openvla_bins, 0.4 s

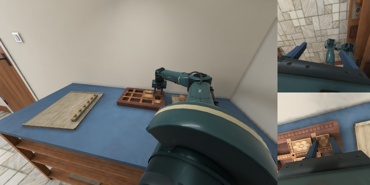R 169 -4 839, 7 65 76, 98 10 -18, 42. L -379 367 4, -1 87 50, 54 -41 73, 110. Base. Head -57 30. Camera 468, 0 -87 -50

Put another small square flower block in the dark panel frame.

128 128 128 128 128 128 131 128 128 128 128 128 128 255 128 128 128 128 128
